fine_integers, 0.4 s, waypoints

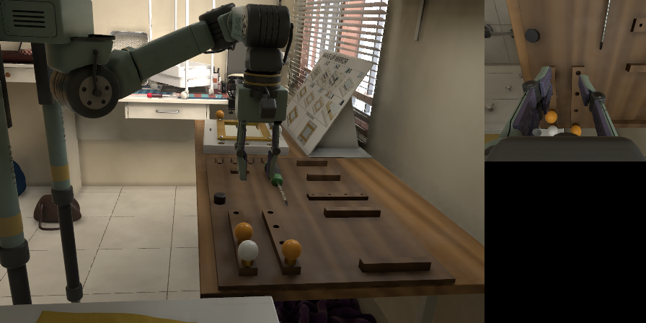R 576 -173 107, 0 1 -100, 100 5 0, 40. Base. Camera 492 -881 366, 7 94 -33, 100 -6 5
57575,-17340,10692,-21659,-22696,-151,3992,0,0,0

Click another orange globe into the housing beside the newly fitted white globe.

54767,-29629,9533,-21588,-22865,-29,3992,-2,-2,0
